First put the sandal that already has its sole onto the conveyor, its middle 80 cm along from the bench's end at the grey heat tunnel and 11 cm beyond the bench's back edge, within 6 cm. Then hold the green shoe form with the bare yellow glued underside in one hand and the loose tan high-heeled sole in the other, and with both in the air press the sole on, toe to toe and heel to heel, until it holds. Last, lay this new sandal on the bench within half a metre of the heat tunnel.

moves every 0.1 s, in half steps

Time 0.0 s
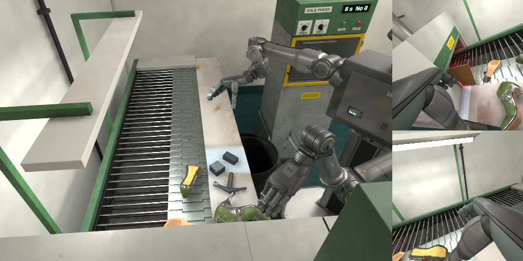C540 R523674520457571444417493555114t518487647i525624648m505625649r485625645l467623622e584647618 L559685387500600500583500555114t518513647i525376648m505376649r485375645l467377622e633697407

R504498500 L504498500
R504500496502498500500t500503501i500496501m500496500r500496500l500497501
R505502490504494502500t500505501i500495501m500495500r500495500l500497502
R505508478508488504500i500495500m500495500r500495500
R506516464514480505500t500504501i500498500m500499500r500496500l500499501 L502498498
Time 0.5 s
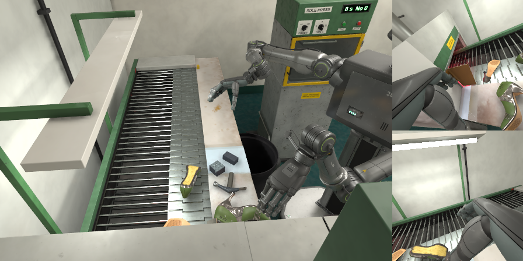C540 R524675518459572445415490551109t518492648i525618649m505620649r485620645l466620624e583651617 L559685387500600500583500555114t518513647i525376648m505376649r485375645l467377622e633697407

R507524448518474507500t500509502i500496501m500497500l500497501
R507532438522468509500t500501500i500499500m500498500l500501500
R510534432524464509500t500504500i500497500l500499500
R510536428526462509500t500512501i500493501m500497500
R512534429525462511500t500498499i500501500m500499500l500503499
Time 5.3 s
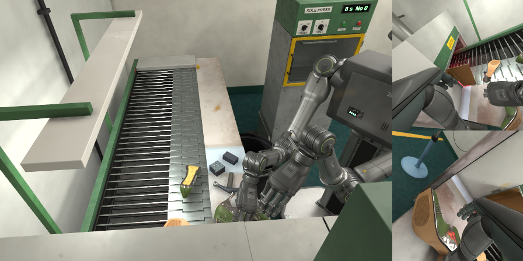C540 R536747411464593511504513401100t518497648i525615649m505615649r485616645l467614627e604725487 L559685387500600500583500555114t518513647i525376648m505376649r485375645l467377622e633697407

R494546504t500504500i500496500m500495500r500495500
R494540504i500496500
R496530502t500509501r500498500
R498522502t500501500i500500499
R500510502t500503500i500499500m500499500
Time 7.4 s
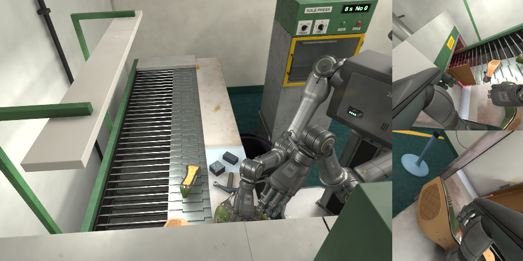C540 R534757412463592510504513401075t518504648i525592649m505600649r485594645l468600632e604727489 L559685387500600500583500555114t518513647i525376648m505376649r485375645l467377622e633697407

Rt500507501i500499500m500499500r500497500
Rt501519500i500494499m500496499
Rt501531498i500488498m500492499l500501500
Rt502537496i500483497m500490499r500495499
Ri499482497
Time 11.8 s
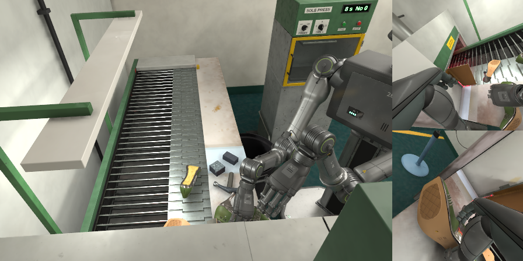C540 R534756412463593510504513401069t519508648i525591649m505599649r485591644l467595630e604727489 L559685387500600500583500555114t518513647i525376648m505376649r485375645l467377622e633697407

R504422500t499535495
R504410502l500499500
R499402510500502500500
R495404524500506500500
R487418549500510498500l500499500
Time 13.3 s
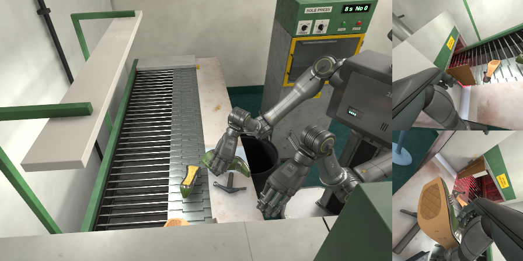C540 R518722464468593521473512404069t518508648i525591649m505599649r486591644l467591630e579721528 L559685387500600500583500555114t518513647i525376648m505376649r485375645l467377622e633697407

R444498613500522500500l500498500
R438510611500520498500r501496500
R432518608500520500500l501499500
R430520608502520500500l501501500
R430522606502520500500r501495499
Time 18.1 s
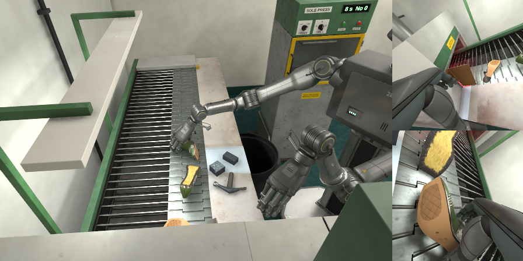C540 R469760537481593533433512427099t518497648i525615649m505613649r485613645l467612628e573706571 L559685387500600500583500555114t518513647i525376648m505376649r485375645l467377622e633697407

hold
Rt500501500i500501500
Ri500499500
hold
Ri500498500
R504494500i500498500
R504488500i500498500
R504476498
R504460496i500499501
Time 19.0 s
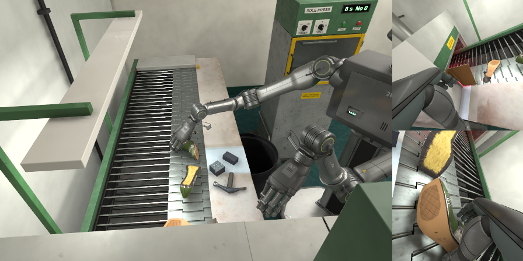C540 R469758537481593533433512427097t518498648i525613649m505613649r485613645l468610628e573705572 L559685387500600500583500555114t518513647i525376648m505376649r485375645l467377622e633697407

R506444494
R506432492i500499500
R506434492
R504454494
hold
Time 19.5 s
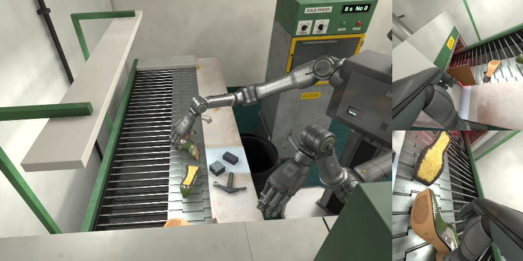C540 R470746536481593533433512427097t518498648i525612649m505613649r485613645l468610628e571701575 L559685387500600500583500555114t518513647i525376648m505376649r485375645l467377622e633697407

hold
hold
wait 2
R506494500
hold
hold
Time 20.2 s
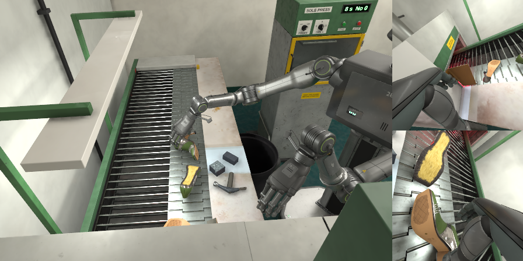C540 R470746536481593533433512427097t518498648i525612649m505613649r485613645l468610628e571701575 L559685387500600500583500555114t518513647i525376648m505376649r485375645l467377622e633697407

R504496500
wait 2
R504486498
R504474498
R504452494
R505434490500502500500t500502500i500497500m500499500r500498500l500501500
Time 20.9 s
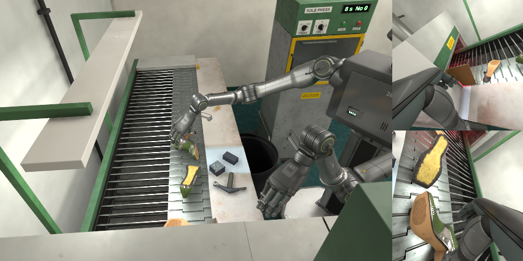C540 R471741535481593533433512427097t518498648i525612649m505613649r485613645l468610628e571700576 L559685387500600500583500555114t518513647i525376648m505376649r485375645l467377622e633697407

R505426478496506500500i500499500m500501500r500496500
R508430466490514497500t500509501i500495501m500498500
R509444448482522497500t500501500i500498500m500499500r500499500
R510458434476528499500i500499500m500500499r500499500
R510474422474532499500t500510500i500494500m500497500
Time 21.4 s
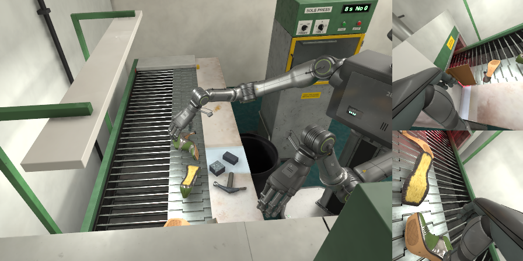C540 R472729525487596524423505437090t518502648i525609649m505612649r485609645l467611628e567696574 L559685387500600500583500555114t518513647i525376648m505376649r485375645l467377622e633697407

R511478418472536498500t500500499i501500500m500499500l500501500
R511482416472536496500t500502500i500499500m500498500l500499500
R511482416470536496500t500494500i500503500m500499500l500499500
R511482416470536496500t500497500
R511484416470536498500m500499500
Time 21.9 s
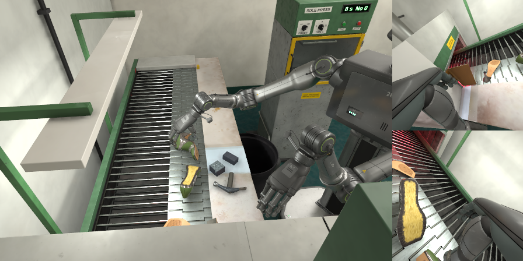C540 R474726506494600505408496461088t518503648i525608649m505609649r485609645l468607630e566700564 L559685387500600500583500555114t518513647i525376648m505376649r485375645l467377622e633697407

R513488417472536498500
R513494417472536498500
R515502415472536496500
R515508413470536496500
R515514411470536496500
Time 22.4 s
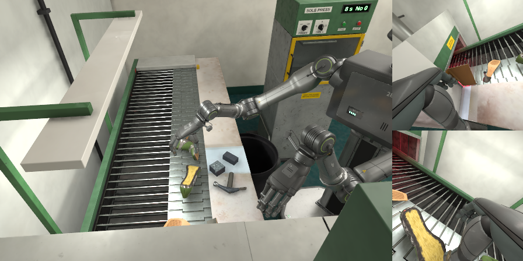C540 R477726486495599484401493489088t518503648i525608649m505609649r485609645l468606630e567707550 L559685387500600500583500555114t518513647i525376648m505376649r485375645l467377622e633697407

R515516411470536498500
R517518411472536498500
R517518413472536498500
R516516421474534499500
R514512433478528499500
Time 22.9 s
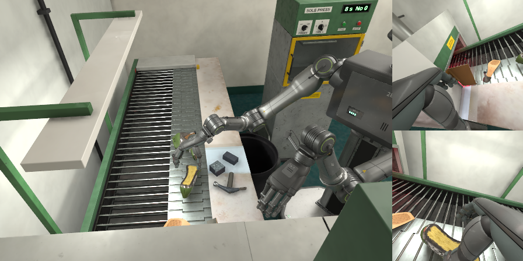C540 R480730466490593465402496518088t518503648i525608649m505609649r485609645l468606630e572715534 L559685387500600500583500555114t518513647i525376648m505376649r485375645l467377622e633697407

R511508453484520499500
R508504470490512499500
R505502484
R504498494
hold
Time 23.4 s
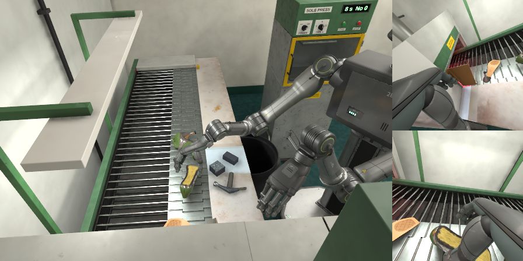C540 R481731461488591460403498526088t518503648i525608649m505609649r485609645l468606630e574717527 L559685387500600500583500555114t518513647i525376648m505376649r485375645l467377622e633697407

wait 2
R502502498t500502500r500498500l499503499
R502510498t500507500i500497500m500498500
R502524494t500501500i500499500r500499500
R502538492t500505500i500498500m500498500r500497500l499500500
R501548490t500515500i500492500m500495500r500494500l499497500
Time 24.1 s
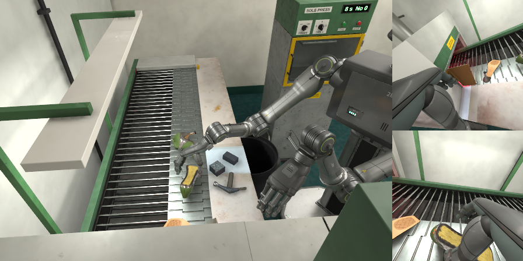C540 R481736460488591460403498525083t518506648i525606649m505607649r485607645l468607630e576718527 L559685387500600500583500555114t518513647i525376648m505376649r485375645l467377622e633697407

R501552488t500503500i500498500m500497500r500497500
R499552486t500501500i500496500m500495500r500496500l500499499
R501546486t500501500i500498500m500499500l499502499
R499538488502502500500t501515499i500492500m500497500l499503498
R501528490t500499500i500499500m500498500r500499500l499505498
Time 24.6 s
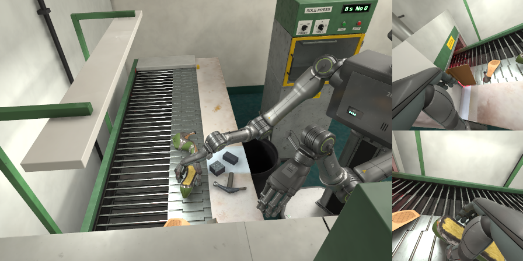C540 R480747457488591461403498526066t518517648i525599649m505602649r485601645l468599632e579720523 L559685387500600500583500555114t518513647i525376648m505376649r485375645l467377622e633697407

R501518490m500497500l499504498
R500510494500500502500l499504498
Ri500501500l499504498
Rl499504498
Rl499504498
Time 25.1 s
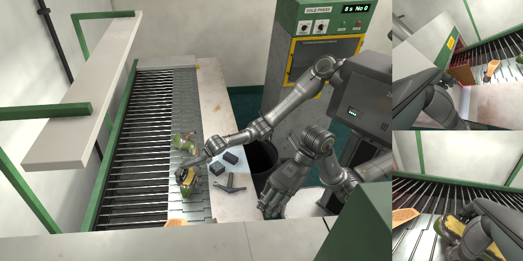C540 R479750456487591461403498526070t518512648i525600649m505600649r485601645l468599632e580721522 L559685387500600500583500555114t518513647i525376648m505376649r485375645l467377622e633697407

Rt500502500i500499500m500498500r500498500l499507498
Rt500505500i500495500m500495500r500495500l499504498
R504498498l499503498
Rt500505500i500495500m500495500r500495500l499502499
Rt500504500i500495500m500495500r500495500l499503498
R502496500t500504500i500495500m500495500r500495500l499504498
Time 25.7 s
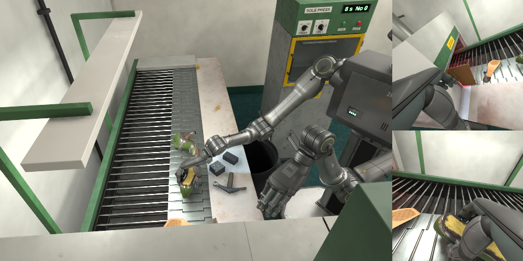C540 R479750456487591461403497526056t518519648i525593649m505592649r485593645l468598632e580721522 L559685387500600500583500555114t518513647i525376648m505376649r485375645l467377622e633697407

Rt500504500i500499500m500495500r500495500l499509498
Rt500504500i500501500m500495500r500495500
Rt500499500m500499500r500495500
Rt500511498i500492499m500497499r500496500
Rt501524495i500485498m500494498l500501500
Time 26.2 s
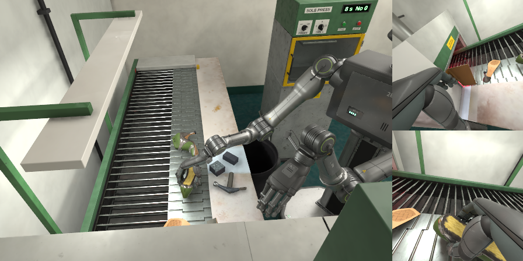C540 R479750456487591461403498526051t518521648i525591649m505589649r485587645l468605630e580721522 L559685387500600500583500555114t518513647i525376648m505376649r485375645l467377622e633697407

Rt502534491i500481496m500491497r500496499
Rr500495499
Rt502533491i499481496m500489497
hold
hold
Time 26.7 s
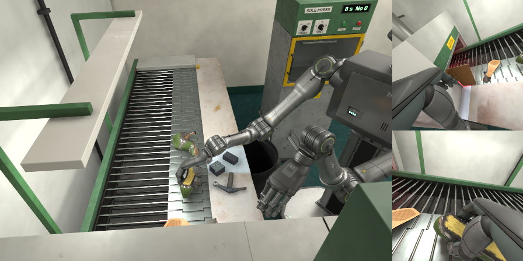C540 R479750456487591461403498526049t518523648i525590649m505588649r485586645l468606630e580721522 L559685387500600500583500555114t518513647i525376648m505376649r485375645l467377622e633697407

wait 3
R504494500
hold
hold
R502488500 L504500498504500502500t500497501i500503501m500503500r500504500l500502501
R504480500 L504504496510500505500t500493501i500507501m500507500r500507500l500505503
R506462500 L505512490518498507500t500490501i500510501m500510500r500510500l500507504
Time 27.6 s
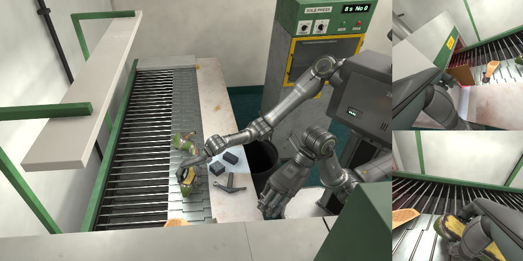C540 R479749456487591461403498526049t518523648i525590649m504588649r485586645l468606630e580721522 L559685387499600503583499555108t518507648i525382650m505380649r485380645l467380624e633697406

R510446499 L505518486528496510500t500497501i500503500m500501500r500505500l500504502
R518424499 L503524482535496512500t500487502i500505501m500503500r500505500l501504502
R526406499 L503528478541496514500t500499500i500500499m500502500r500502500l501500500
R538394500 L503530478543496514500t500500499i500503499m500505500r500503500l500501500
R548390497498500498500 L503532478545496517500t500504498i500501499m500504500
